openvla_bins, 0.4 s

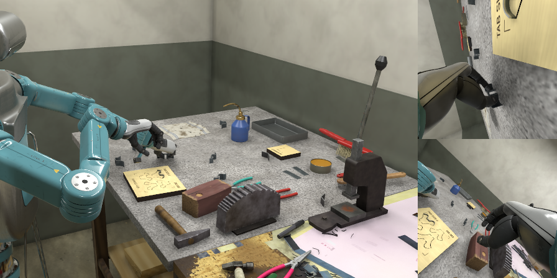R -176 28 1380, 35 73 59, 72 -61 33, 24, tips 15 27 125, 24 67 125, 7 66 125. L -171 64 1798, -9 37 93, -99 2 -11, 8, tips 16 -29 124, 15 -62 126, 6 -44 67. Base. Camera 717, 2 -94 -35

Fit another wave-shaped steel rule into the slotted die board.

128 128 128 128 128 128 62 128 128 128 128 128 128 128 128 128 128 131 129 128 128 128 15 128 131 128 127 125 129 128 128 128 128 128 128
